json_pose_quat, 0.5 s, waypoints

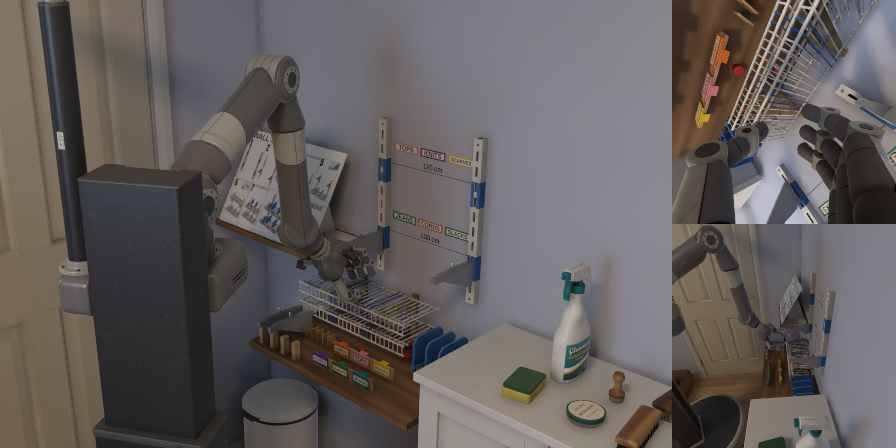R 632 -218 223, 58 -41 -71, 79 5 61, 42, tips 0 -34 176, 30 31 178, 0 32 178, -30 32 178. Base. Camera -1366 -697 1131, 91 25 -34, 26 -97 0
{"arm": {"position": [0.632, -0.218, 0.223], "rotation": [0.375, 0.684, 0.620, 0.082], "gripper": 0.042, "thumb": [0.000, -0.034, 0.176], "index": [0.030, 0.031, 0.178], "middle": [0.000, 0.032, 0.178], "ring": [-0.030, 0.032, 0.178]}, "base": [0.000, 0.000, 0.000]}

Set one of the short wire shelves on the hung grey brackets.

{"arm": {"position": [0.648, -0.139, 0.151], "rotation": [0.473, 0.725, 0.430, 0.255], "gripper": 0.041, "middle": [0.000, 0.031, 0.178], "ring": [-0.030, 0.031, 0.178]}}
